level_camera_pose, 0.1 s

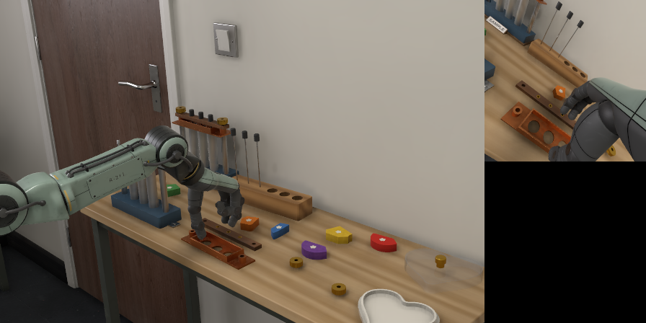R -98 683 1386, 1 100 2, 72 -2 69, 62, tips 19 16 148, 31 97 150, 8 97 150, -13 48 79. Base. Camera 749, -2 36 93, 100 5 0
R476671596501600502572498569062t500500500i500500500m500500500r500500500 B500500500

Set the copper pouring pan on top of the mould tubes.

R475672596501600501573498569062m500499500r500501500
